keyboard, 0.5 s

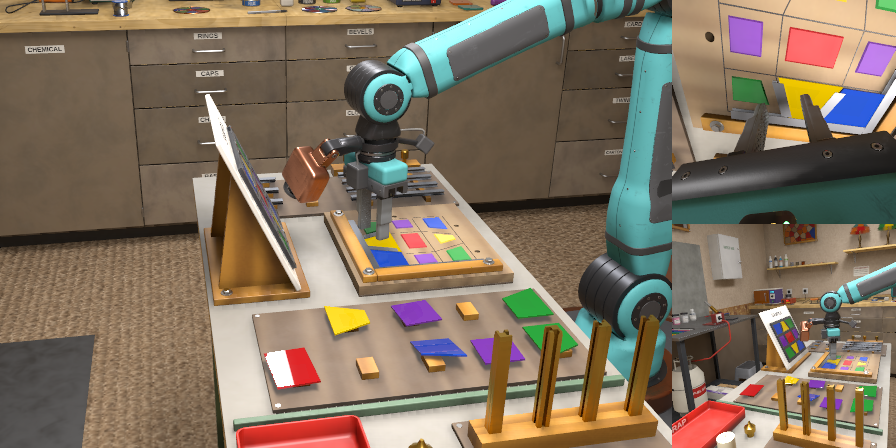R 68 549 1213, 0 100 0, 55 0 -83, 40. Camera 571, 1 41 91, 100 -1 0

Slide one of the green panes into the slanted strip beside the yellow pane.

> d64 r24 s87 q21 z22
